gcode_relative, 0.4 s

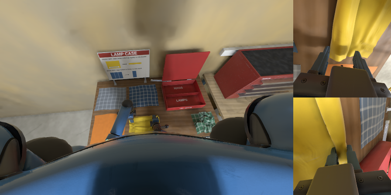R 331 -99 29, 71 0 -71, 71 0 71, 24. L 340 100 52, -19 -1 -98, -98 0 19, 58. Base. Head -6 63. Camera 93 -6 920, 45 -5 -89, -10 -99 0

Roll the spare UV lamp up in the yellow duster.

T1 G91 G1 X0.0 Y0.0 Z0.0 A0.0 B0.0 C0.0 S19.1
T2 G91 G1 X6.6 Y0.3 Z-3.0 A0.2 B16.1 C0.0 S57.7
